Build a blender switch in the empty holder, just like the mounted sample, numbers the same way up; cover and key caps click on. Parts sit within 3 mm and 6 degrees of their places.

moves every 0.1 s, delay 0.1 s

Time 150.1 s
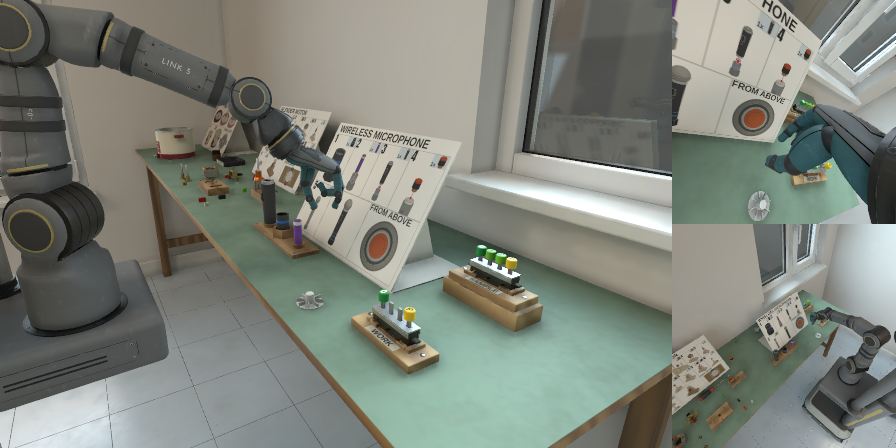C519 R494555434505599513600495494014t512521605i513558605m505537562e394486408

B514539501
B516546501
B519552501
B521558501
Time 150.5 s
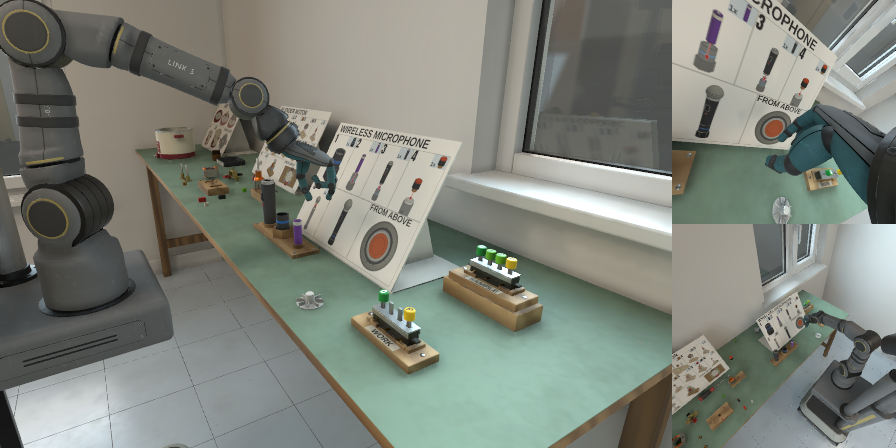C519 R491555452505599513600496494014t512521605i513558605m505537562e389486427

B523563501
B523567501
B524569502
B525571502
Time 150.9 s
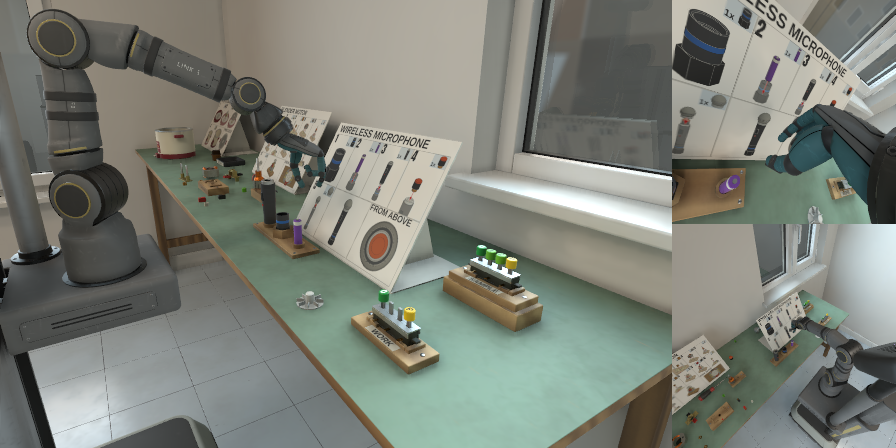C519 R485555475505599513600496494014t512521605i513558605m505537562e385486447

B525571501
B525569501
B524566501
B522562501
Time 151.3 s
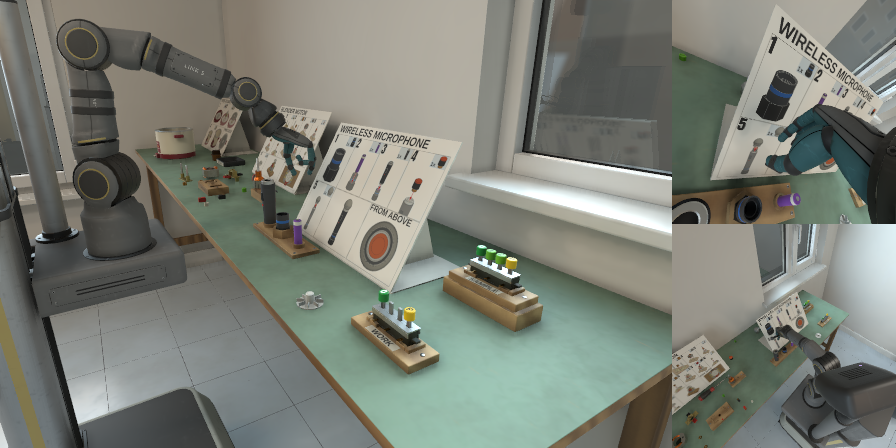C519 R478555505505599513600495495014t512521605i513558605m505537562e378486477

B520558501
B518552501
B516545501
B514537501
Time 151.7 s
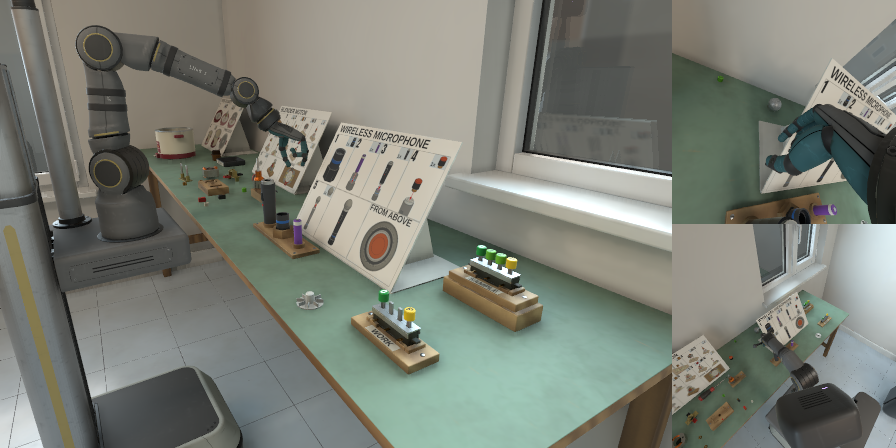C519 R472555533505599513600495495014t512521605i513558605m505537562e371486506

B511529501
B507521501
B504511500
hold
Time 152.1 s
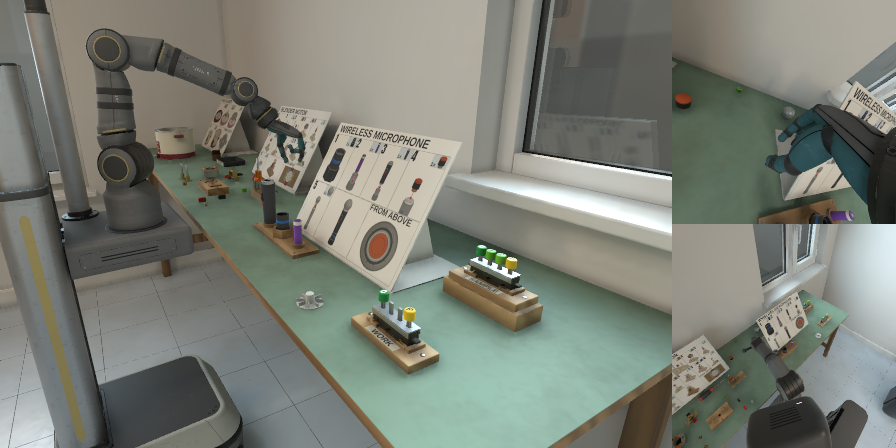C519 R469555545505599513600495495014t512521605i513558605m505537562e369486516

hold
hold
hold
hold
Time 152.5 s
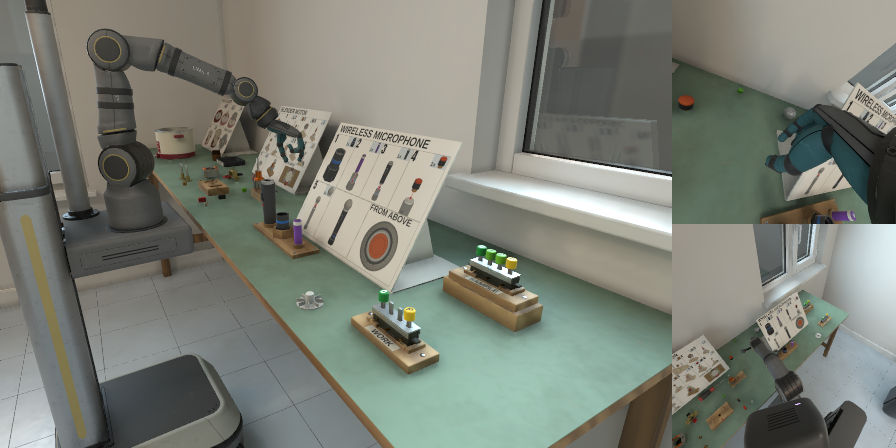C519 R469555545505599513600495495014t512521605i513558605m505537562e369486516

hold
R509504505501504500500
R519509512503508500500
R533517521505515500500
R544523528506520499500
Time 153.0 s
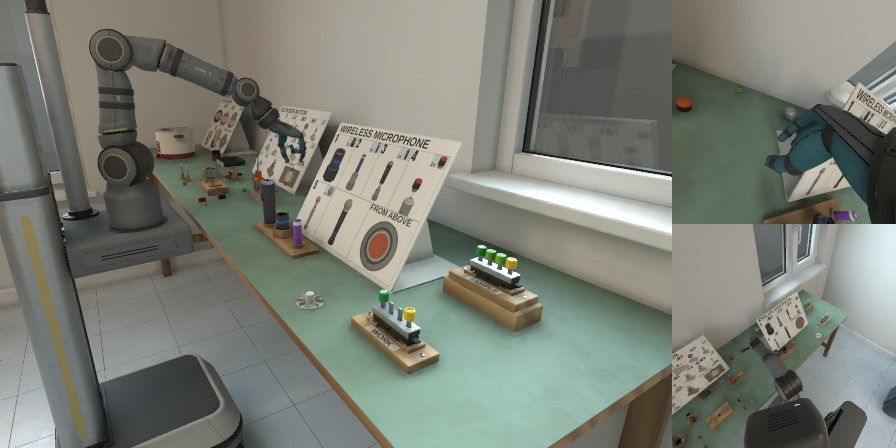C519 R471555546505599514600496492014t512521605i513558605m505537562e372486516

R552527534507524498500
R558530538508525497500
R560531540508526496500
R561533541508525496500
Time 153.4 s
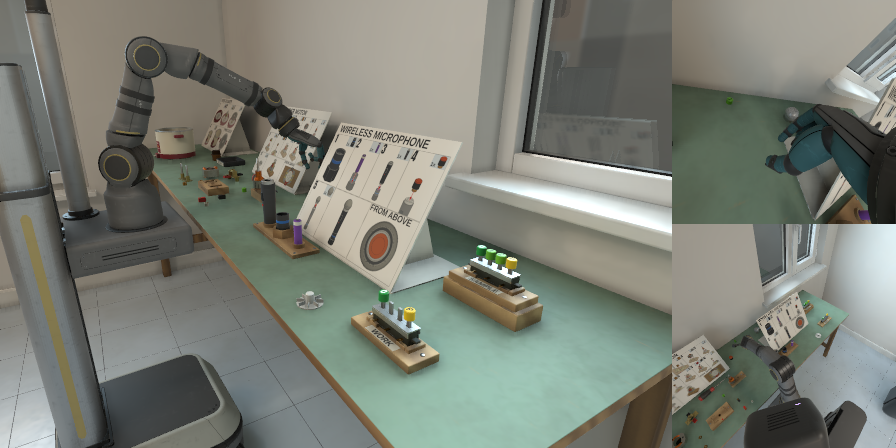C519 R486563556509598519595497469014t512521605i513558605m505537562e391490517

R561533541507524496500
R560533541506522495500
R555532537505518495500
R547532533504515496500
